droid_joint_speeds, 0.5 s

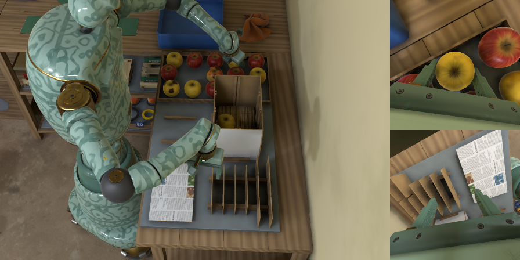R joints 98 63 -93 109 124 -106 0, 449 -318 203, -1 1 -100, -99 17 1, 78. L joints 73 43 -87 81 79 -99 -56, 558 367 47, 18 41 -89, 76 -63 -13, 70. Torso joints 340. Base. Camera 483 -1120 1454, -5 61 -79, 100 5 -2

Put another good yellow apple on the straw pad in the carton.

[0.00, 0.00, 0.00, 0.00, 0.00, 0.00, 0.00, 0.29, 0.07, 0.05, 0.02, 0.11, 0.09, -0.10, -0.01, 0.39, 0.000, 0.000, 0.000, 0.000]
